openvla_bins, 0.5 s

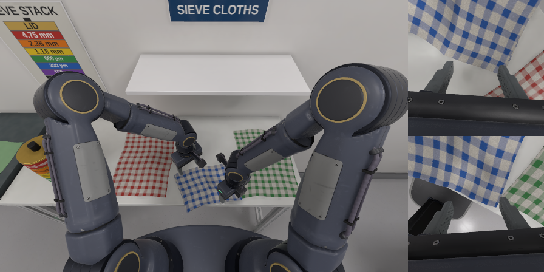R 101 220 694, 0 61 79, 81 -46 35, 72. L -64 129 764, 0 61 79, -81 47 -36, 70. Base. Head 0 52. Camera 748, 0 -61 -79

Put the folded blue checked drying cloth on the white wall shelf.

83 143 140 127 162 173 167 168 131 149 128 164 174 169 128 128 128 128 128
